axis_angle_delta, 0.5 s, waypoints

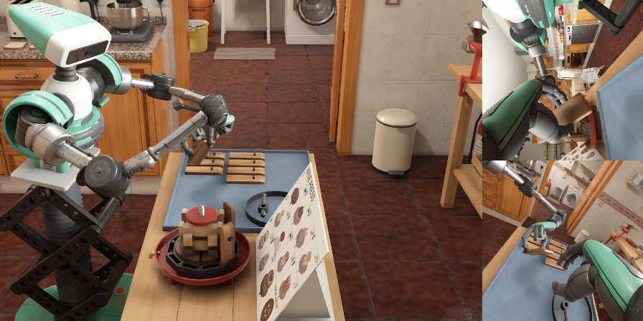R 531 -83 282, -16 24 -96, 4 97 24, 30, tips 15 24 124, 24 69 125, 6 69 125, -10 40 66, -21 39 60. L 452 53 163, 32 -79 -52, 82 51 -28, 39, tips 15 -19 124, 24 -74 126, 6 -73 125, -10 -43 56, -22 -42 51. Base. Camera 900 -1619 1030, -16 87 -46, 98 18 0

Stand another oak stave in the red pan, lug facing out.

right position: -2.7 5.2 1.0; rotation: 0.09 0.62 0.78 11.8; gripper: 3.0; thumb: 0.0 0.1 0.0; index: 0.0 0.0 0.0; middle: 0.0 0.0 0.0; ring: 0.0 0.0 -0.1; little: 0.0 0.0 0.0
left position: 1.3 -4.8 3.9; rotation: -0.71 -0.20 -0.68 25.2; gripper: 2.4; thumb: 0.1 -1.6 -0.3; index: -0.1 0.9 -0.2; middle: 0.0 0.9 -0.3; ring: 0.0 0.0 0.0; little: 0.0 0.0 0.0
base: 0.0 0.0 0.0
